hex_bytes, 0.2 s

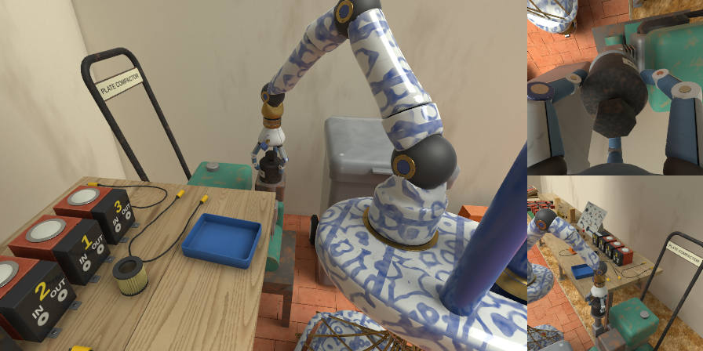R 30 502 854, 0 100 0, -69 0 73, 78, tips 0 -48 146, 40 22 147, -40 23 146. Base. Camera 536, 1 54 84, 100 -1 0

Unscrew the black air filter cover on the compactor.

8067FE7FD8108072398F1800800800800800800800800800800800800
